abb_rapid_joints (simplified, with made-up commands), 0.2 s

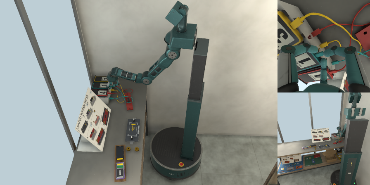R joints -4 29 75 -34 -74 -125, 610 -28 73, 11 -2 -99, -65 75 -9, 26, tips 0 -26 136, 8 5 132, -24 14 136. Torso joints 772. Base. Camera -140 1567 1646, 22 -69 -69, -96 -26 -5
MoveAbsJ [-3.8,29.0,75.3,-33.8,-73.5,-125.1], v10, fine, tool0;
g_MoveTo 25.7;
Set_thumb [0.0,-26.1,136.1];
Set_index [7.9,4.5,131.9];
Set_middle [-24.4,14.1,136.3];
Set_torso [772.2];
Set_base [0.0,0.0,0.0];

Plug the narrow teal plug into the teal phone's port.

MoveAbsJ [-3.5,27.9,81.1,-33.0,-77.4,-128.0], v150, fine, tool0;
g_MoveTo 61.6;
Set_thumb [0.0,-40.1,147.1];
Set_index [33.9,19.5,146.9];
Set_middle [-39.5,23.1,152.3];
Set_base [-0.2,0.0,0.0];
